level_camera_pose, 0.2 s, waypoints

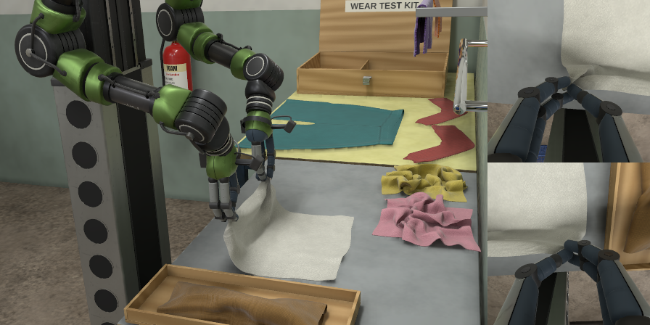R -53 500 1094, 6 100 -2, -32 0 -95, 0, tips 0 -2 141, 12 2 144, -12 4 145. L 22 500 1313, 6 100 -2, -33 0 -95, 0, tips 0 6 145, 12 -6 147, -12 3 145. Base. Camera 1405, -2 34 94, 100 5 0
R487625524506600498468500405000t500500500i500500500m500500500 L506625578506600498467500405000t500500500i500500500m500500500 B500500500

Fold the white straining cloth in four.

R480633526502600500468500405000t500512493i500490495m500487493 L499633581502600499467500405000t500480489i500518491m500514492
